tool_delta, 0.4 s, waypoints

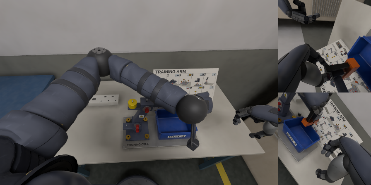R 390 409 188, 0 100 0, -43 0 90, 41, tips 15 18 124, 23 75 125, 6 75 126, -10 40 66, -21 39 60. L 218 407 288, -8 74 67, -100 -5 -6, 7, tips 15 -30 124, 16 -60 126, 7 -45 62, -10 -42 56, -22 -41 51. Base. Head 19 48. Camera 721, 0 75 66, 100 0 0

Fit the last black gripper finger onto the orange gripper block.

R500500500500500499501t501500500i501500500m500500500r500499501l501500499 L509499511502500499493t502481494i503518493m500500500r500500500l501500500 B500500500 E500500
